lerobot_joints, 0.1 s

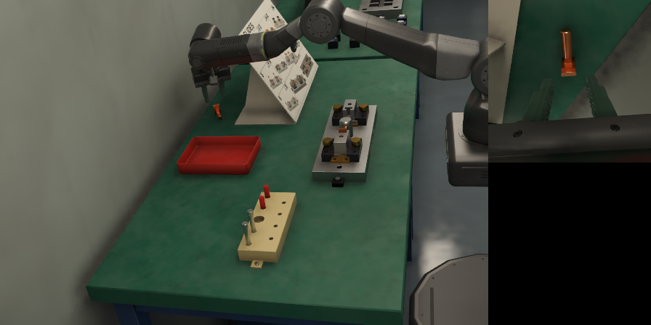R joints 3 78 17 -18 75 62, 857 -176 64, 15 -30 -94, 89 46 -1, 40. Torso joints 472. Base. Camera 226 1449 830, 29 -81 -51, -96 -24 -15
{"j1.pos": 3.4, "j2.pos": 78.0, "j3.pos": 17.4, "j4.pos": -17.8, "j5.pos": 74.9, "j6.pos": 62.2, "grip.pos": 36, "t1.pos": 472.0, "forward.pos": 0.0, "left.pos": 0.0, "turn_left.pos": 0.0}

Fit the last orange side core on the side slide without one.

{"j1.pos": 3.4, "j2.pos": 77.8, "j3.pos": 17.9, "j4.pos": -17.8, "j5.pos": 74.7, "j6.pos": 62.3, "grip.pos": 36, "t1.pos": 472.0, "forward.pos": 0.0, "left.pos": 0.0, "turn_left.pos": 0.0}
